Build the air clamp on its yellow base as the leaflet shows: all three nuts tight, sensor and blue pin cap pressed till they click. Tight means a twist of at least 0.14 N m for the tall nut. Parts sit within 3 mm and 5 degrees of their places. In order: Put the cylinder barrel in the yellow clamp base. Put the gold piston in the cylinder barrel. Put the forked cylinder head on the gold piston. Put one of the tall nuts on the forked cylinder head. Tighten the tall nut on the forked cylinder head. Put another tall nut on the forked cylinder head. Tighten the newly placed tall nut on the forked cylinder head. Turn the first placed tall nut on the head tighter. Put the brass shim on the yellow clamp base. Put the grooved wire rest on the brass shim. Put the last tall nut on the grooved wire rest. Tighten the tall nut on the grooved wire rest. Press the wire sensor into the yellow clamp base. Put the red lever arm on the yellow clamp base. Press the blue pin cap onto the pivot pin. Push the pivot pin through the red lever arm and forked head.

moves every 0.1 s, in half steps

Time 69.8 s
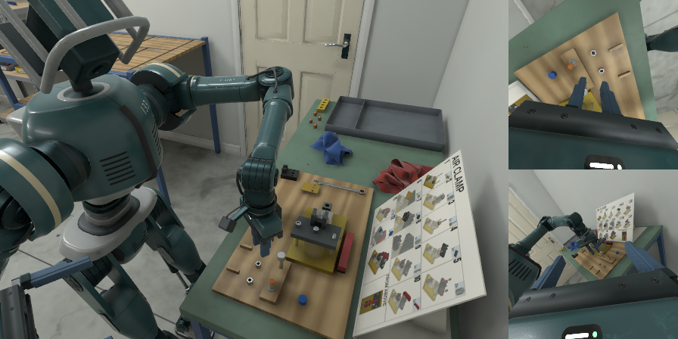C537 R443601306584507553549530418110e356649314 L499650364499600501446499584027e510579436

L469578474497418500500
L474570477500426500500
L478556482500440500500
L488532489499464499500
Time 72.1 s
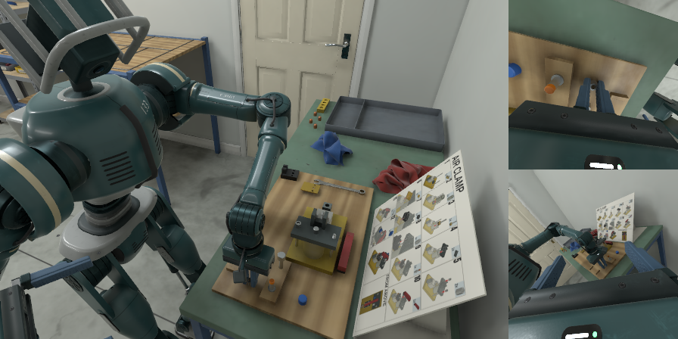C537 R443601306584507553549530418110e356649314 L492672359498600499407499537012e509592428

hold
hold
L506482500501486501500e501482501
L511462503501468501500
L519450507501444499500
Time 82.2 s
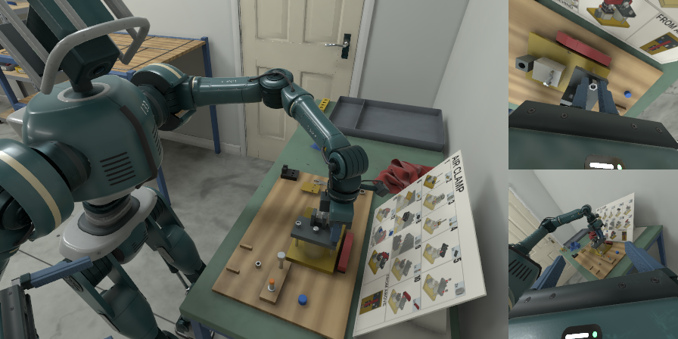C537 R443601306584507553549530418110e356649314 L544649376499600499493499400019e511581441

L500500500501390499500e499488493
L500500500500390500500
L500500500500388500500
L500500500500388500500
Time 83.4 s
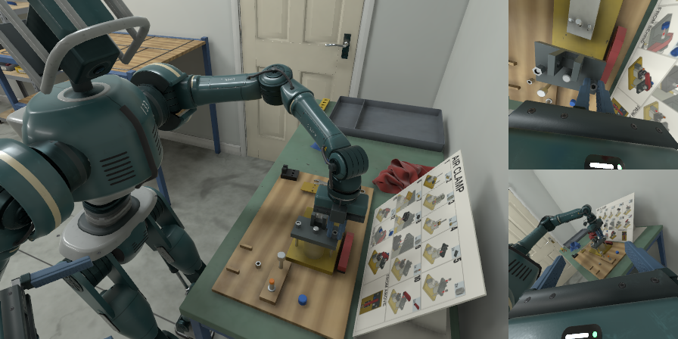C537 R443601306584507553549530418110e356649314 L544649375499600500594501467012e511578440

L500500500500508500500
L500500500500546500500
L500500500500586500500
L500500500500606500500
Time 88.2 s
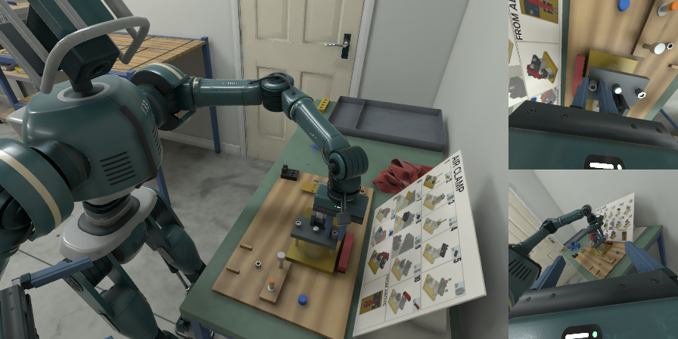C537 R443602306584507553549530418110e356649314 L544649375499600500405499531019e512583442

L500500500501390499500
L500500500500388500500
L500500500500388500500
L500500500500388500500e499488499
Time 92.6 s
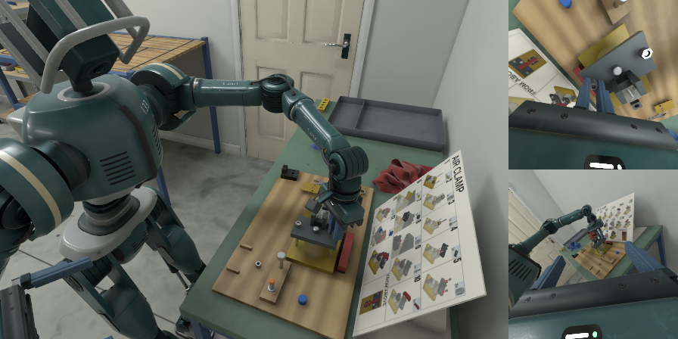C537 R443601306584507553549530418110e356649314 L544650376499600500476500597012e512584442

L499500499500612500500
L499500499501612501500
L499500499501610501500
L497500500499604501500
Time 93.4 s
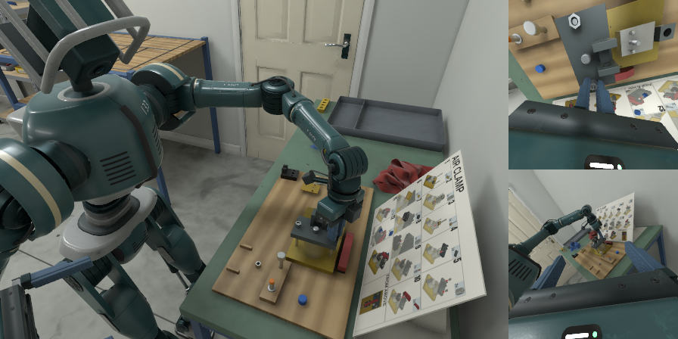C537 R443601306584507553549530418110e356649314 L544650376500600500576501565012e512586442

L499500499501500501510
L499500499501500501507
L500500500500498500500
hold
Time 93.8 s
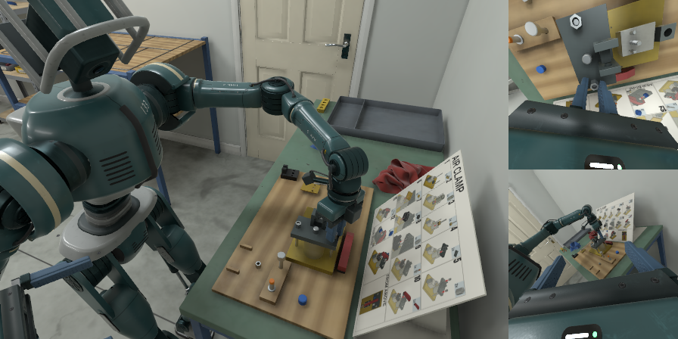C537 R443601306584507553549530418110e356649314 L544650375499600500576501564019e512586442

L501500501500492500500
L500500500500456500500
L500500500500414500500
L500500500500392500500
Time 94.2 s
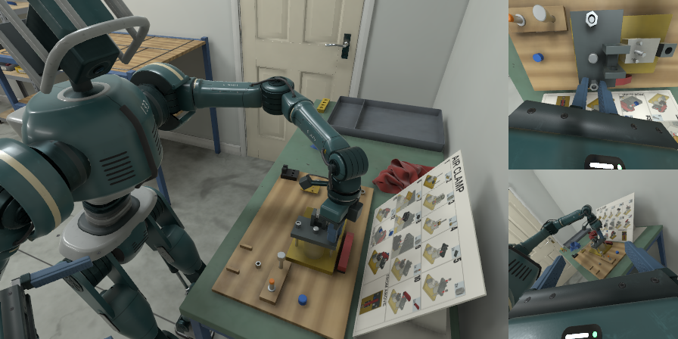C537 R443601306584507553549530418110e356649314 L544650375499600500553501585019e512586442

L500500500500390500500
L500500500501390499500e499490499
L500500500501388499500
L500500500500388500500
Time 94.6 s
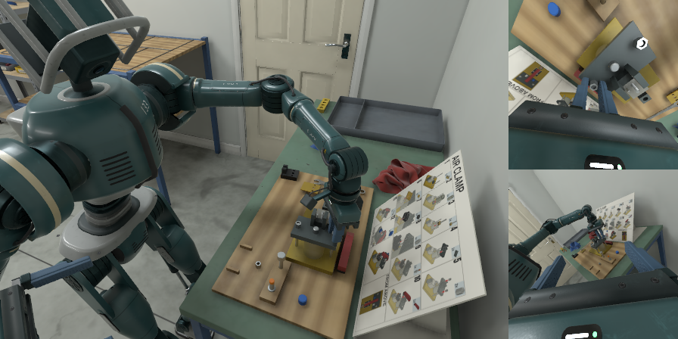C537 R443602306584507553549530418110e356649314 L544650375499600500476500597019e512585442

L500500500500390500500
L501500501500388500500
L499500501500388500500
L499500501500388500500
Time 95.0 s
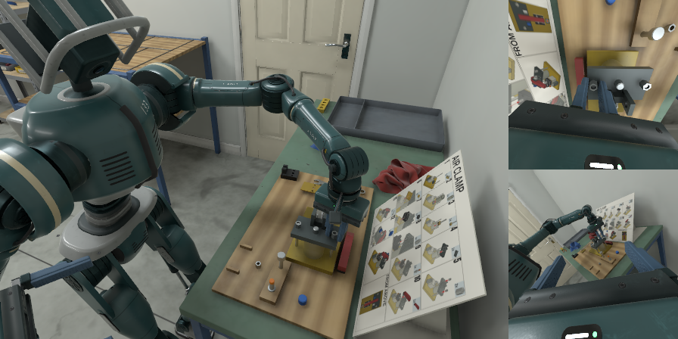C537 R443601306584507553549530418110e356649314 L544650376499600500413499549019e512584442

L500500500501390499500e499488496
L501500499501390499500
L501498499500390500500
L499500501500388500500
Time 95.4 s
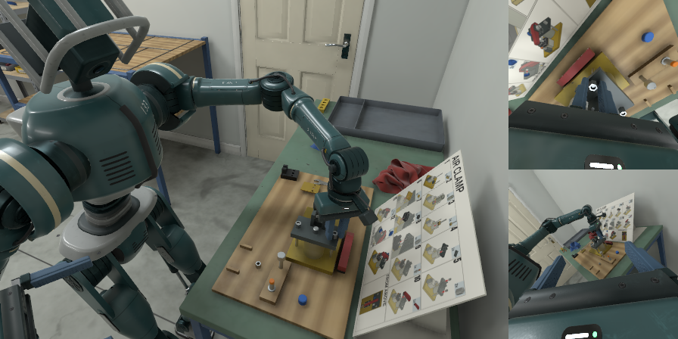C537 R443601306584507553549530418110e356649314 L544650375499600500404499472019e512583441

L499500501501388499500
L500500500501388499500
L501500499499390499500
L500500500499390499500
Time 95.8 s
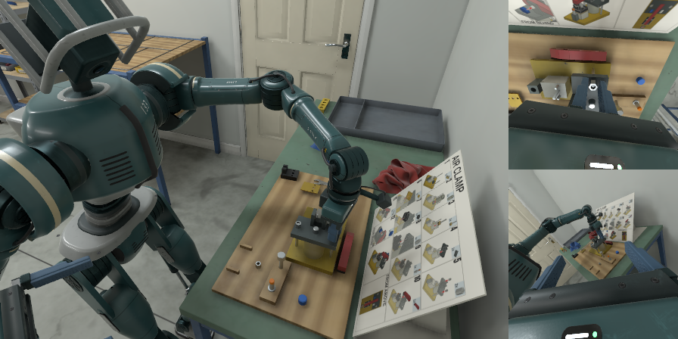C537 R443601306584507553549530418110e356649314 L544650375499600500454499411019e512582441

L500500500500388500500
L500500500500388500500e499488496
L500500500501390499500
L500500500501390499500
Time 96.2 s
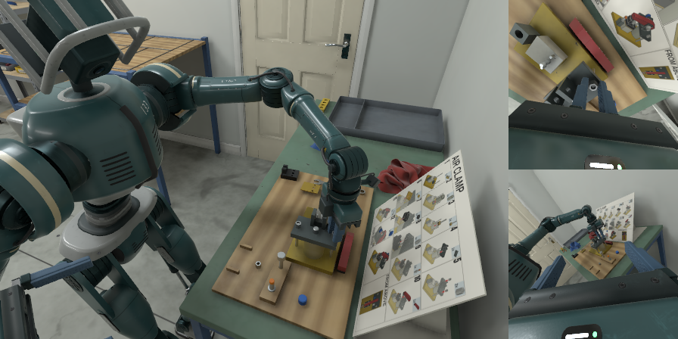C537 R443602306584507553549530418110e356649314 L544650376499600500532500405019e511580441

L500500500500388500500
L500500500500388500500
L500500500500396500500
L500500500500434500500
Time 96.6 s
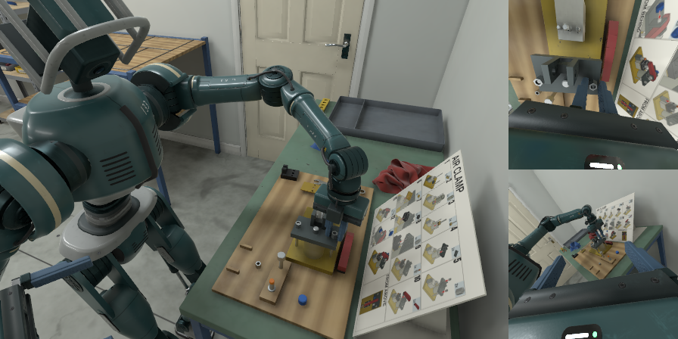C537 R443601306584507553549530418110e356649314 L544650375499600500590501456019e511579440

L500500500500474500500
hold
L500500500500500500481
hold
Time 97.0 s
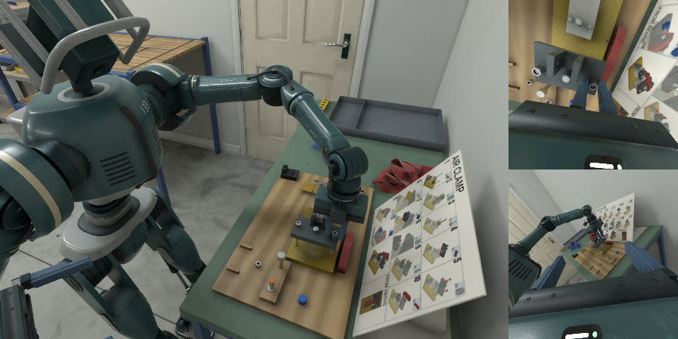C537 R443601306584507553549530418110e356649314 L544650375499600500594501467019e511578440

hold
hold
L500500500500508500500
L500500500500546500500
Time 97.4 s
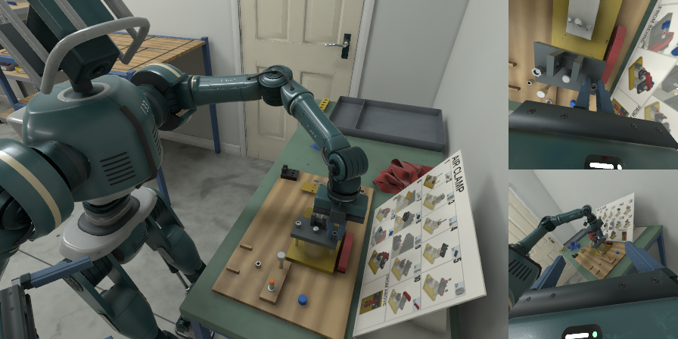C537 R443601306584507553549530418110e356649314 L544650375499600500594501465012e511578440

L500500500500586500500
L500500500500606500500
L500500500501610501500
L500500500501610501500
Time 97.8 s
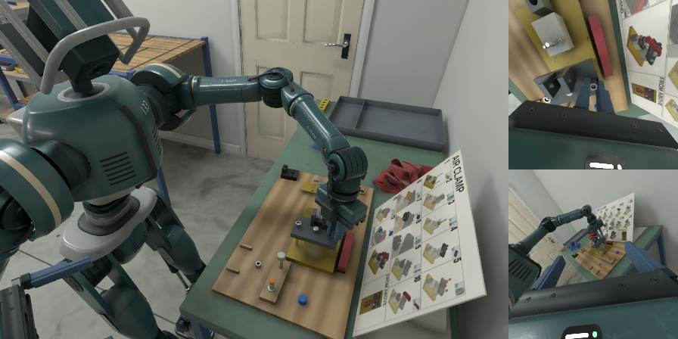C537 R443601306584507553549530418110e356649314 L544650376499600500550500413012e511580441

L500500500499612501500
L500500500499612501500e500498503
L500500500500612500500
L500500500500610500500
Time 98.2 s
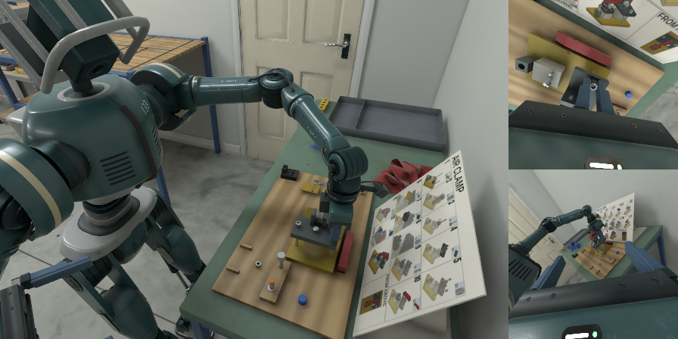C537 R443601306584507553549530418110e356649314 L544650376499600500472500404012e511581441

L500500500500610500500
L500500500499612501500
L500500500499612501500
L499500499500612500500
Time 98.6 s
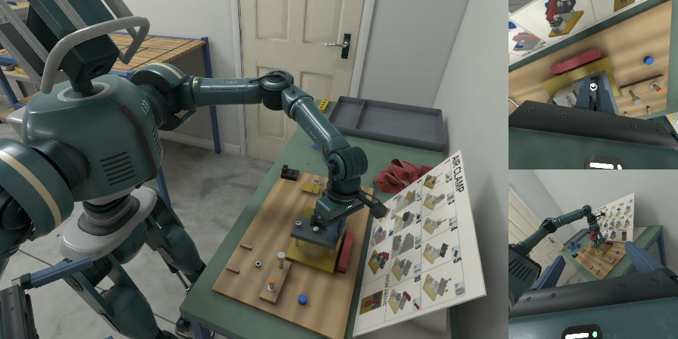C537 R443601306584507553549530418110e356649314 L544650376499600500411499454012e512582442

L499500499500612500500
L499500499501610501500
L499500499500610503500
L499500499499612501500
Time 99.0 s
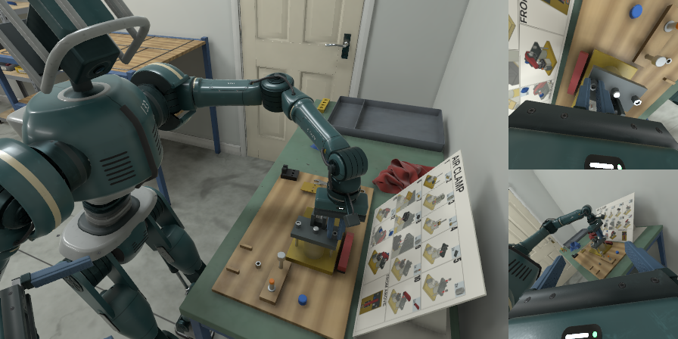C537 R443601306584507553549530418110e356649314 L544650376499600500405499532012e512584442

L499500499499612501500
L499500499499612501500
L499500499500612503500
L499500499501610501500
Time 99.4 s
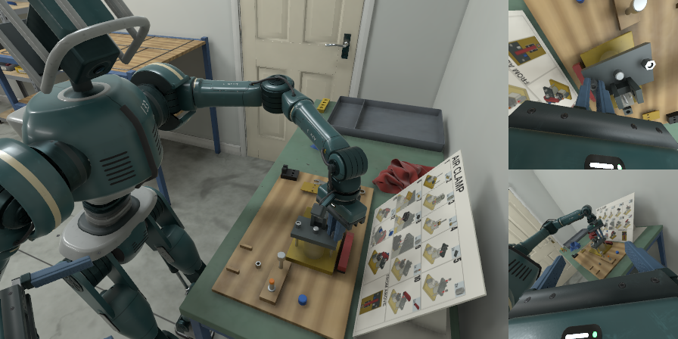C537 R443601306584507553549530418110e356649314 L544650376499600500458500591012e512585442

L499500499500610500500
L499500499500612500500
L499500499501612501500
L499500499501612501500e499496496
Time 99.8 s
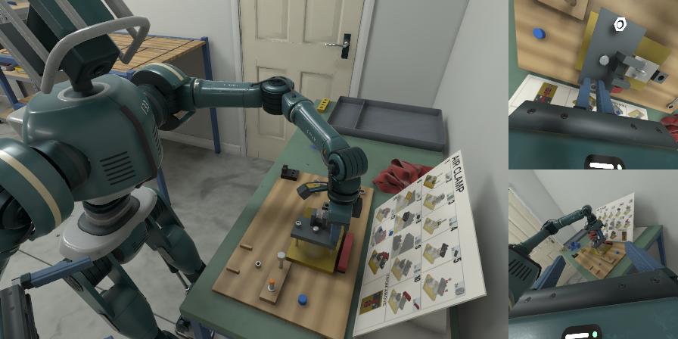C537 R443601306584507553549530418110e356649314 L544650376499600500536500593012e512586442

L499500499499604501500
L499500499499566501500
L499500499500526500500
hold
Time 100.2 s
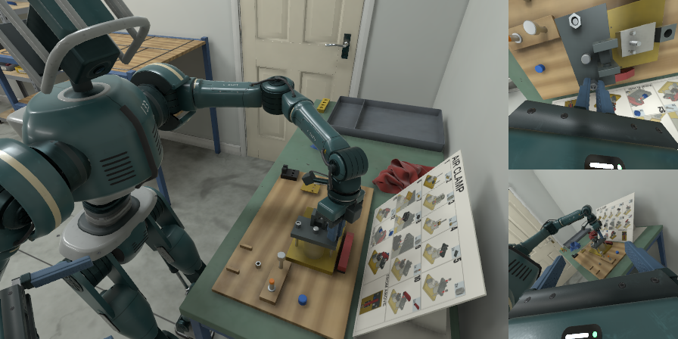C537 R443601306584507553549530418110e356649314 L544650376499600500576501565012e512586442

hold
L500500500500498500510
L500500500500498500507
hold
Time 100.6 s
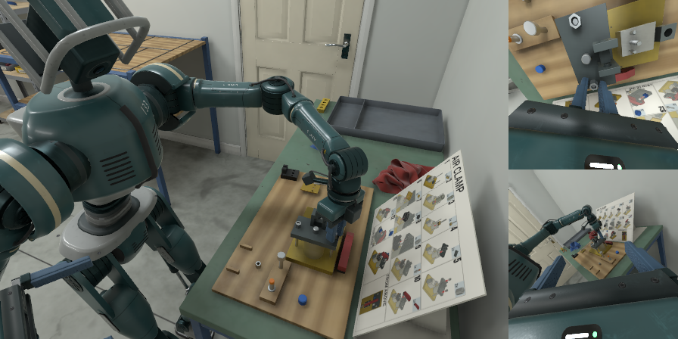C537 R443601306584507553549530418110e356649314 L544650375499600500576501565022e512586442

hold
L500500500500492500500
L500500500500456500500
L500500500500416500500
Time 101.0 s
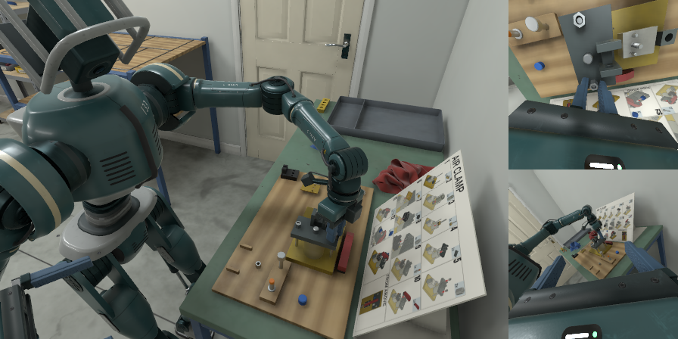C537 R443601306584507553549530418110e356649314 L544650375499600500567501574019e512586442

L500500500500394500500
L500500500500388500500
L500500500500388500500
L500500500500388500500
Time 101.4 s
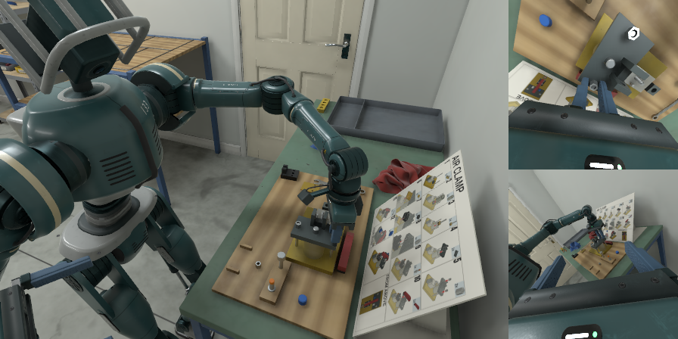C537 R443601306584507553549530418110e356649314 L544650375499600500495500600019e512585442

L500500500500390500500
L500498500500390500500e500490497
L500498500500388500500
L500500500501388499500
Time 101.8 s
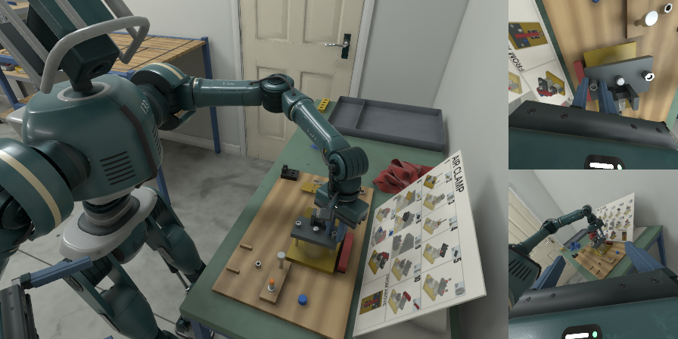C537 R443601306584507553549530418110e356649314 L544650375499600500425499566019e512584442

L500502500500388500500
L500500500500390500500
L500498500500390500500
L500500500501388499500
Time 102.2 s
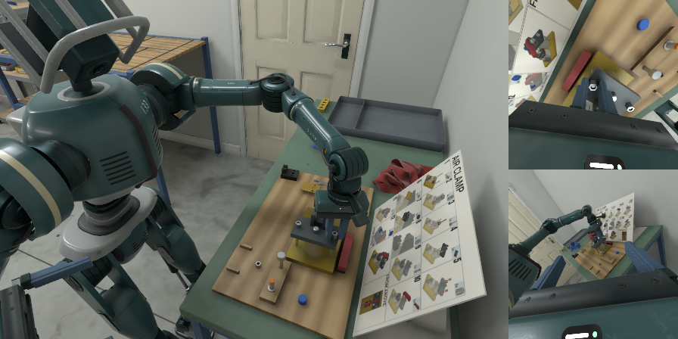C537 R443601306584507553549530418110e356649314 L544650375499600500400499492019e512584442

L500500500501388499500e499488496
L500500500500390500500
L500500500500390500500
L500500500500388500500
